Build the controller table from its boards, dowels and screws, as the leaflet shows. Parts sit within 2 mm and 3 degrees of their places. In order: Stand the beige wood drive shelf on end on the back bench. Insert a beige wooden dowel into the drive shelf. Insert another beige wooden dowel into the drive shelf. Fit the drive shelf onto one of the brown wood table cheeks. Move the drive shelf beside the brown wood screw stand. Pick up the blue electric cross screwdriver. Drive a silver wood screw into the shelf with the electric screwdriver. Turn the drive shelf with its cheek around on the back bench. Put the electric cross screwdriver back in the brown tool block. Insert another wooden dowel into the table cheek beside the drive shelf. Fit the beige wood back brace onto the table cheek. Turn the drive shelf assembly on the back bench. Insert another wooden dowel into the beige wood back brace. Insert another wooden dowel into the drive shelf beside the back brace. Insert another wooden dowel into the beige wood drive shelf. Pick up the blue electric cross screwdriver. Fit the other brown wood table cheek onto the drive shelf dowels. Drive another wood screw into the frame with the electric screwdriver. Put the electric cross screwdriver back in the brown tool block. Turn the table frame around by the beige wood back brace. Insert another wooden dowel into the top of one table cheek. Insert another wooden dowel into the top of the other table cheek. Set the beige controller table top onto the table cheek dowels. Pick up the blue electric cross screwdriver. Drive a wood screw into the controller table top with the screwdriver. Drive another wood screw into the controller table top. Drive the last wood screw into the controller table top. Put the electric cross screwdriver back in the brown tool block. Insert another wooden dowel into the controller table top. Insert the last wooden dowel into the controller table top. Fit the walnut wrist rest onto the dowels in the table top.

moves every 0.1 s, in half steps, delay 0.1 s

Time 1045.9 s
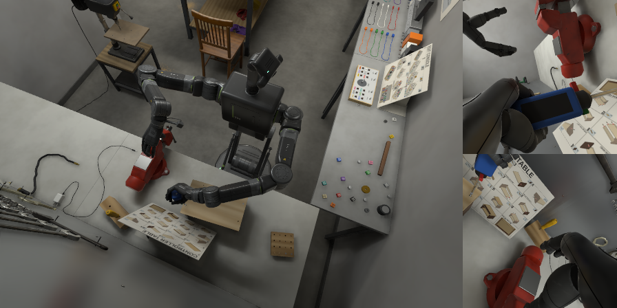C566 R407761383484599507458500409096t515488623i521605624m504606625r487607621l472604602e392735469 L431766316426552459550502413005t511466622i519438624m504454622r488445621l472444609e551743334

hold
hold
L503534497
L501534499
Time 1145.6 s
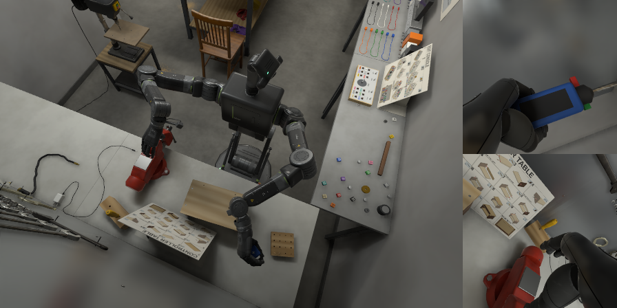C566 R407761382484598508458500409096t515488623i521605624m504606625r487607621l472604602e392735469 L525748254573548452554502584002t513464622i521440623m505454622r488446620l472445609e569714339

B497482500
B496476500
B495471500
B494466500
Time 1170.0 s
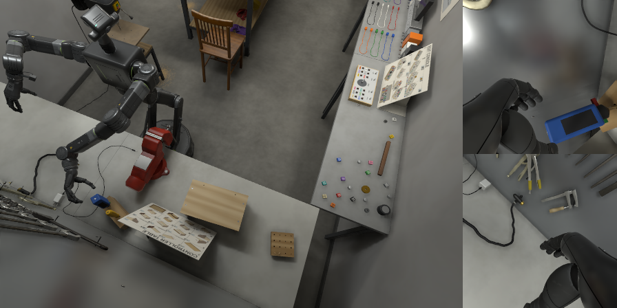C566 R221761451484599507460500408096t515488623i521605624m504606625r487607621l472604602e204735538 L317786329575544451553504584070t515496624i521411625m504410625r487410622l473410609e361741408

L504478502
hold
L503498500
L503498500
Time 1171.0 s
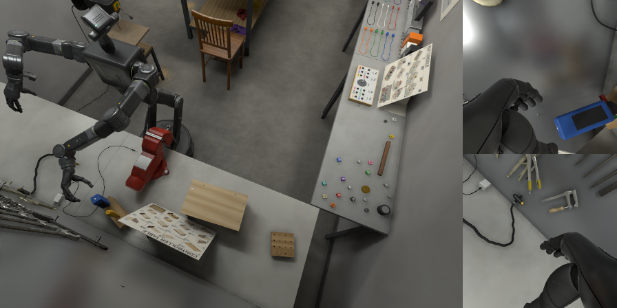C566 R221761451484599507460500408096t515488623i521605624m504606625r487607621l472604602e204735538 L317782330575544451553504585070t515496624i521411625m504410625r487410622l473410609e362739408

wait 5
Li499499500m500501500
Lt500504501i498495501m500513497r500507499l500501500
Lt500510500i496489500m501534481r501528491l502518502
Lt500514499i495487498m502540463r502546467l506543489
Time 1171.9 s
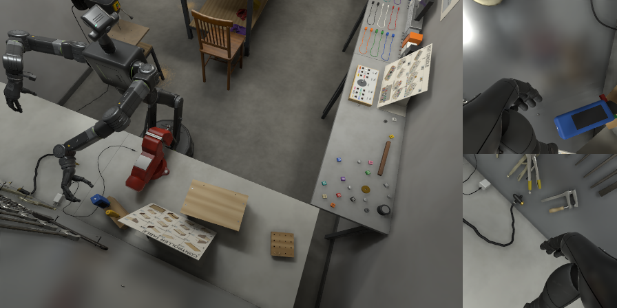C566 R221761451484599507460500408096t515488623i521605624m504606625r487607621l472604602e204735538 L317782330575544451553504585070t515497624i520408626m504414625r487412621l473411609e362739408

Lt501512498i496490497m502529460r502539453l506549463
Lm501512473r502518462l502528454
Lr501503481l500506465
Lt500501500m500501494l500498487
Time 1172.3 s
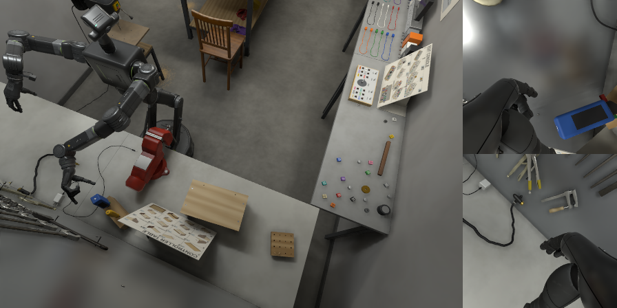C566 R221761451484599507460500408096t515488623i521605624m504606625r487607621l472604602e204735538 L317782330575544451553504584071t515511623i515395623m506456581r490460575l479464575e362739408

Lm500500496r500500495l501499495
hold
hold
Li500500501
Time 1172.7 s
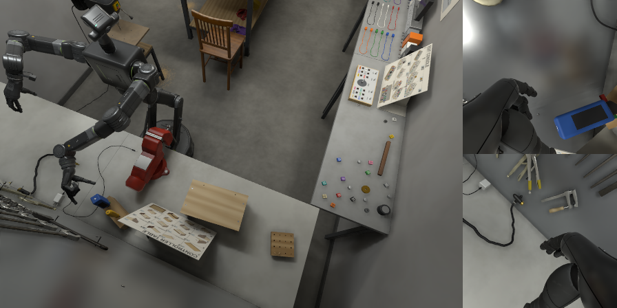C566 R221761451484599507460500408096t515488623i521605624m504606625r487607621l472604602e204735538 L317782330575544451553504585072t515512623i515394623m506457575r490460567l479461560e362739408

hold
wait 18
L512490510503498506500t500495501i500511502
L522480518504498513500t500490501i500517500
L531474521507498516500t500489501i500516496
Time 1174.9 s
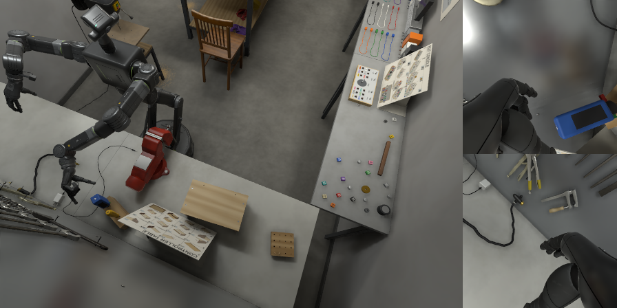C566 R221761451484599507460500408096t515488623i521605624m504606625r487607621l472604602e204735538 L317781330575545451553504585069t515511623i515397624m506457575r490460567l479461560e363738408

L533474521508496517500t500489499i500512488
L535476519508496517500t500489494i501512484
L536476518508496517500t500488486i501510488
L539480515508498517500t500489484i501510494e555478497
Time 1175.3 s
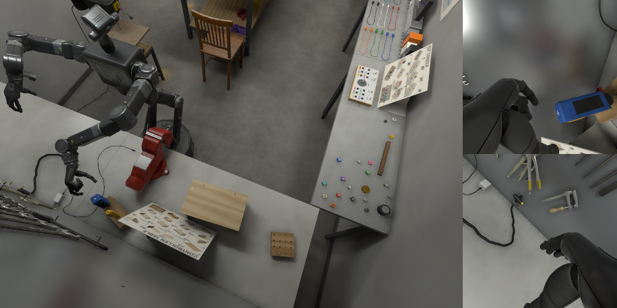C566 R221761451484599507460500408096t515488623i521605624m504606625r487607621l472604602e204735538 L323777335570556455551506586042t515495623i516420613m506457575r490460567l479461560e374733406

L542480512508498517500t501490488i501509499
L545484513508496517500t501488495i501511500
L548486510508496517500t501490498i500505500
L549488508508498517500t501490500i501505500
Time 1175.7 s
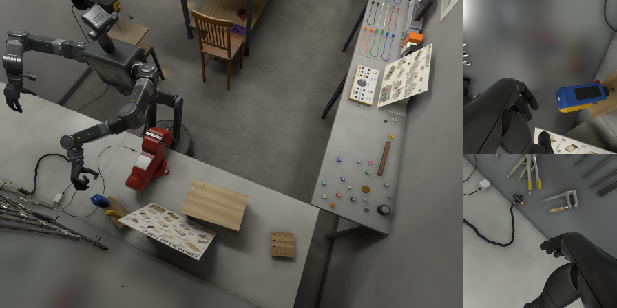C566 R221761451484599507460500408096t515488623i521605624m504606625r487607621l472604602e204735538 L331774338563567459548508587021t516481607i517432608m506457575r490460567l479461560e386729406

L549490506508498517500t501493500
L554494504508498517500i500501500
L552498503508498517500t500500498i501506498m500499499r500499498l500499499
L552500503508498517500t500502500i500501500m500499500r500500499e561504512
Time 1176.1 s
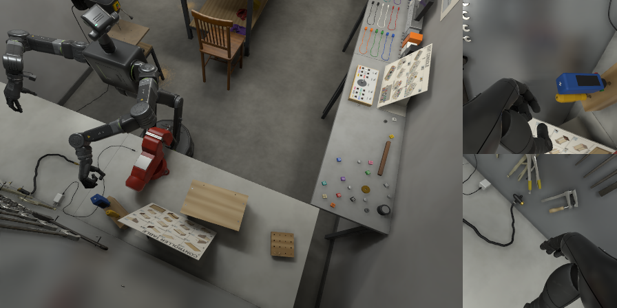C566 R221761451484599507460500408096t515488623i521605624m504606625r487607621l472604602e204735538 L341772339554576464546508588008t518470607i518437608m506457574r490460567l479461560e400730407

L555502503508498517500t500499500i500501500e560502514
L556504504508498517500t501491497i501507497m500500498r500500498l500500499
L555506506508498517500t500499500i500499500m500500501r500500501l500500501
L554506504507498516500t500501501i499497501m500500501r500500501
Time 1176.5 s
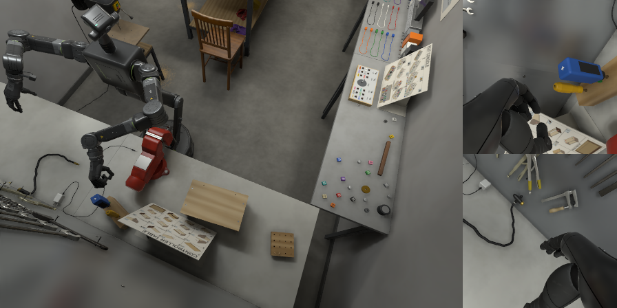C566 R221761451484599507460500408096t515488623i521605624m504606625r487607621l472604602e204735538 L351773340545584469544509589005t518468606i518440607m506456574r490460565l479460559e413731410

L555508503508498517500
L554508504508498517500
L552506506508500517500
L551506507508500517500
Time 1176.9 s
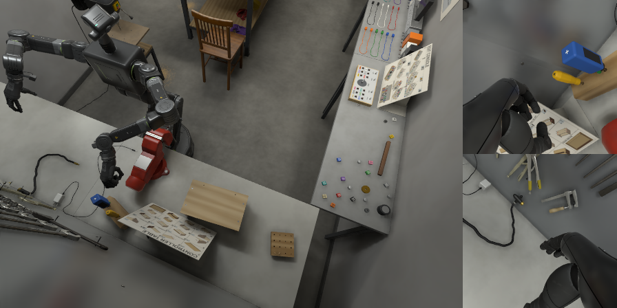C566 R221761451484599507460500408096t515488623i521605624m504606625r487607621l472604602e204735538 L362776341534591475541510591007t518469607i518437608m506456574r490460566l479461560e425734414

L551508507508500517500
L545506507508500514500
L537504507505500511500
L523500503504500507500
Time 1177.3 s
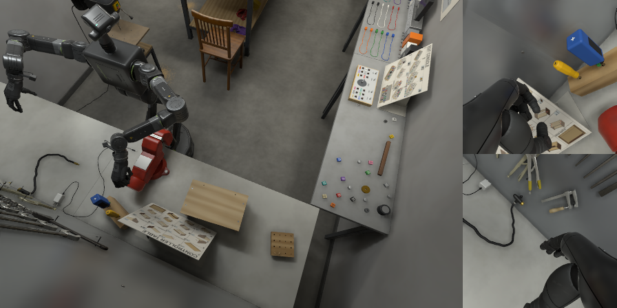C566 R221761451484599507460500408096t515488623i521605624m504606625r487607621l472604602e204735538 L372778342523595480541509591007t518469607i518437608m506456574r490460566l479461560e435738420

hold
hold
hold
hold
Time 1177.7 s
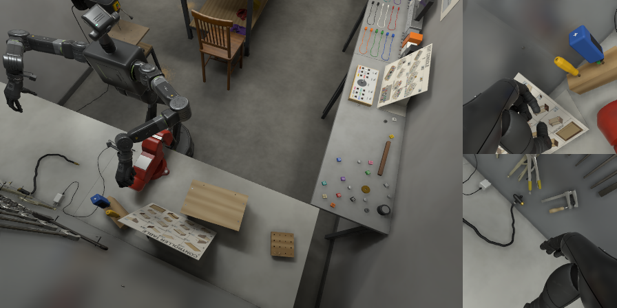C566 R221761451484599507460500408096t515488623i521605624m504606625r487607621l472604602e204735538 L375778342520596482540509591007t518469607i518437608m506456574r490460566l479461560e437739422

L500498503
L499498501
hold
L499500501
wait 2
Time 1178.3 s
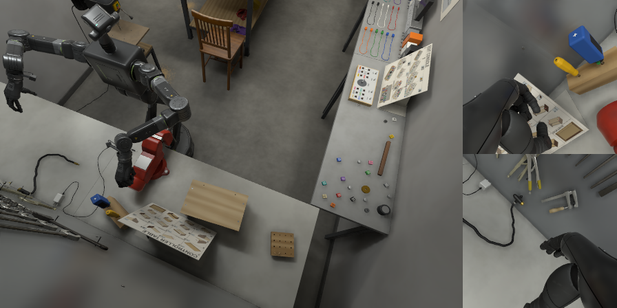C566 R221761451484599507460500408096t515488623i521605624m504606625r487607621l472604602e204735538 L374778342520596482540509591007t518469607i518437608m506456574r490460566l479461560e437739421

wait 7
B497503500
B490510500
B481520499
B473528499
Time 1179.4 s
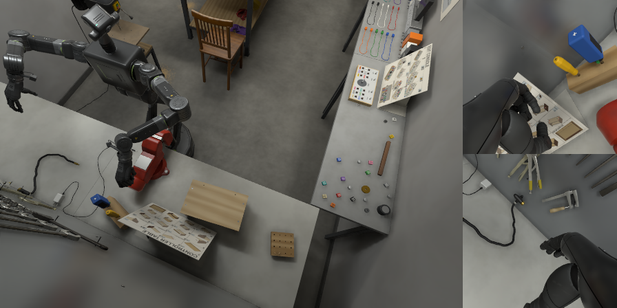C566 R222762451485599507460501408096t515488623i521605624m504606625r487607621l472604602e207735539 L375778343521596482540509591007t518469607i518437608m506456574r490460566l479461560e439739422

B465536499
B460541500
B457544499
B457545499
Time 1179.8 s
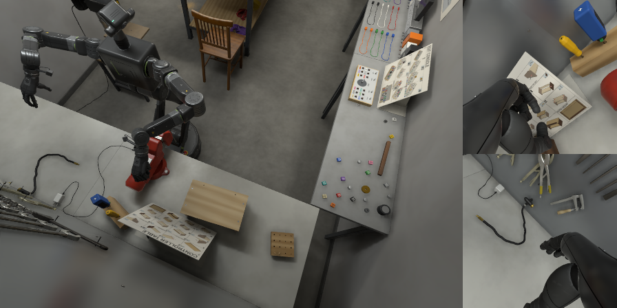C566 R243761460484599507460500408096t515488623i521605624m504606625r487607621l472604602e226735546 L396778351520596481540509591007t518469607i518437608m506456574r490460566l479461560e459739430

B458544499
B460541499
B465535499
B471529499
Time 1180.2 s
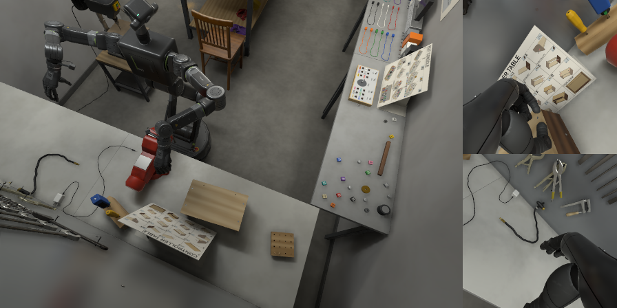C566 R268761469484598507459500409096t515488623i521605624m504606625r487607621l472604602e251735556 L420778359520596481541509591007t518469607i518437608m506456574r490460566l479461560e483739438

B480521500
B489512500
B497504500
B501504500
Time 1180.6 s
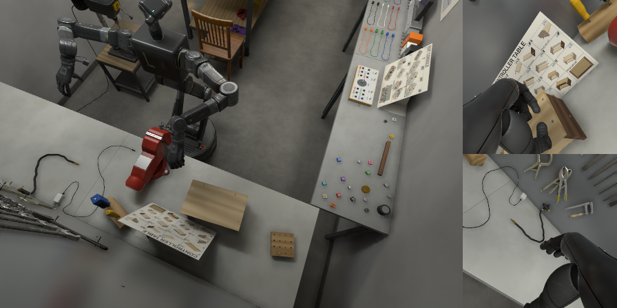C566 R281760475484598507459500409096t515488623i521605624m504606625r487607621l472604602e263735561 L433778365519596481541510591007t518469607i518437608m506456574r490460566l479461560e495739443

B502510500
B502516500
B502522500
B502528500
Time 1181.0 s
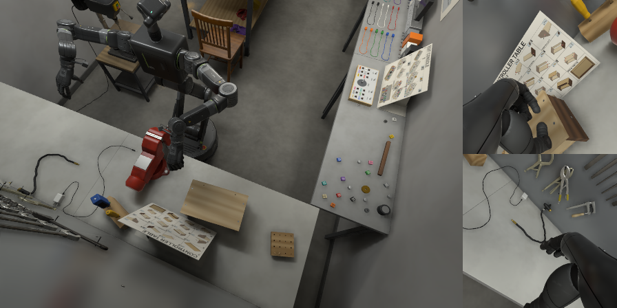C566 R282762472485599507459500409096t515488623i521605624m504606625r487607621l472604602e267735559 L433778362521596481541509591007t518469607i518437608m506456574r490460566l479461560e498739441

B503534500
L500498500 B504538500
B505541500
B505546500
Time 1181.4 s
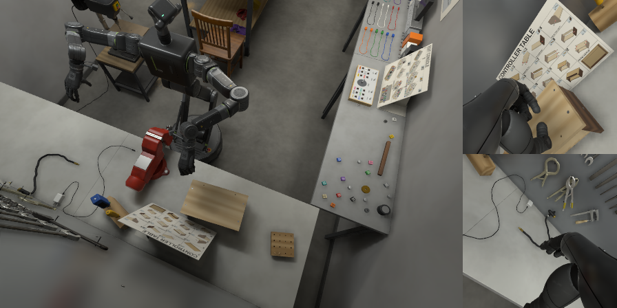C566 R296761465484599507459500409096t515488623i521605624m504606625r487607621l472604602e279735552 L448778355520596481541509591007t518469607i518437608m506456574r490460566l479461560e511739434

B505551500
B506554500
B506556500
B506560500
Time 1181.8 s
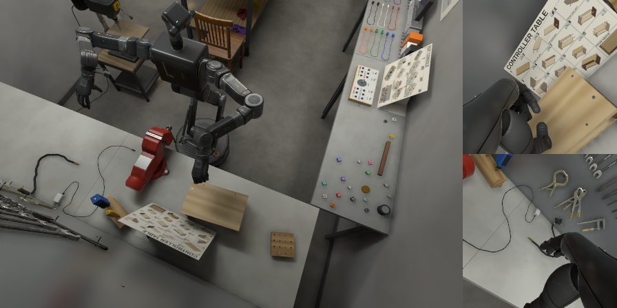C566 R314761454485599507459500409096t515488623i521605624m504606625r487607621l472604602e298735541 L466778344520596481541509591007t518469607i518437608m506456574r490460566l479461560e530739423

B506563500
B507564500
B507564500
B507565500
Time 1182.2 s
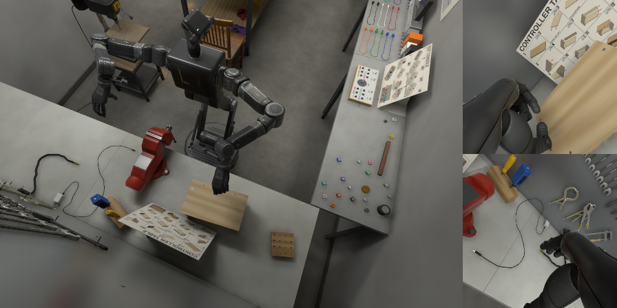C566 R338761440484599507459500409096t515488623i521605624m504606625r487607621l472604602e322735527 L490778331520596481541509591007t518469607i518437608m506456574r490460566l479461560e553739409

B507566500
B507564500
B506565500
B506564500
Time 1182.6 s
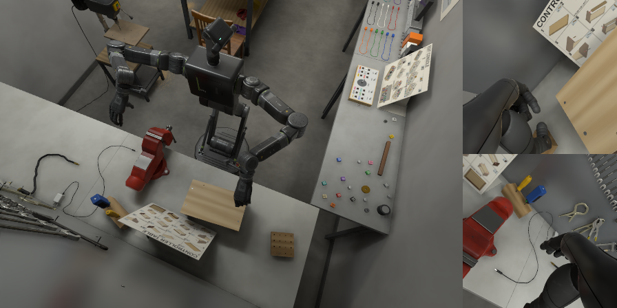C566 R363761426484598507459500409096t515488623i521605624m504606625r487607621l472604602e346735513 L515778316520596481541509591007t518469607i518437608m506456574r490460566l479461560e578739395

B506560500
B506558500
B506555500
B506551500
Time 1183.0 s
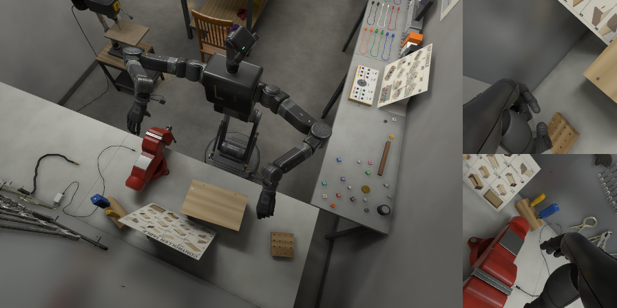C566 R387761412484598507459500409096t515488623i521605624m504606625r487607621l472604602e370735500 L539778303520596481541509591007t518469607i518437608m506456574r490460566l479461560e602739382

B505547500
B504544500
B504540500
B504534500
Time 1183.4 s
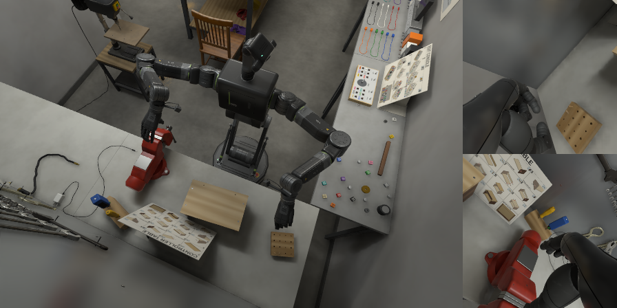C566 R405761402484598507459500409096t515488623i521605624m504606625r487607621l472604602e389735489 L557778292520596481541509591007t518469607i518437608m506456574r490460566l479461560e620739371

B503529500
B502525500
B502518500
B502513500
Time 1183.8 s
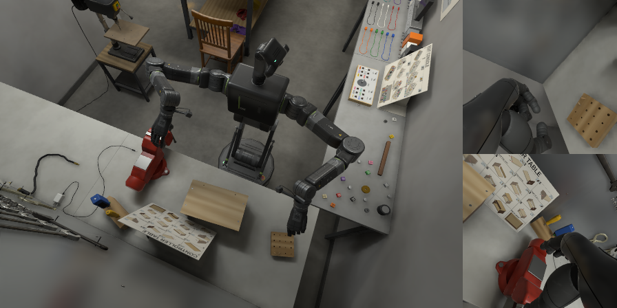C566 R417761395484598507459500409096t515488623i521605624m504606625r487607621l472604602e400735483 L569778285520596482541509591007t518469607i518437608m506456574r490460566l479461560e632739364

B501507500
hold
hold
hold
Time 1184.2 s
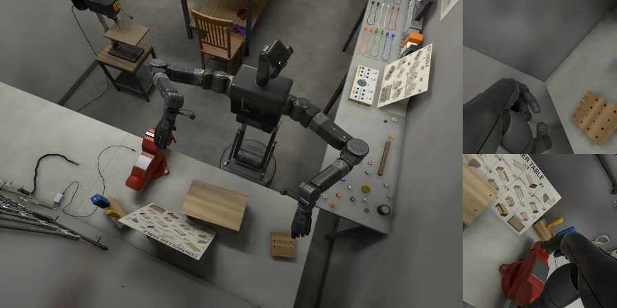C566 R420761393484598507459500409096t515488623i521605624m504606625r487607621l472604602e403735481 L572778284520596482541509591007t518469607i518437608m506456574r490460566l479461560e635739362

hold
hold
hold
hold
